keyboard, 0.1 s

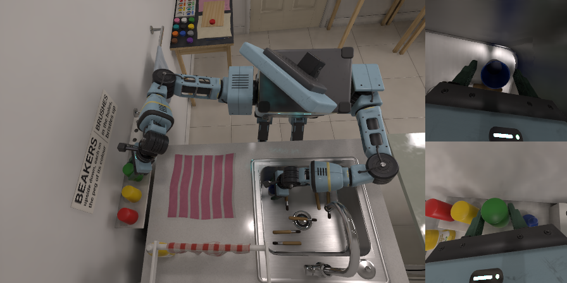R -413 838 311, -68 70 -21, -28 0 96, 50. L 166 1176 313, -26 97 2, 4 -1 100, 80. Base. Camera 1975, -10 89 45, 99 11 0

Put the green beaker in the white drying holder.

R> f6 x3
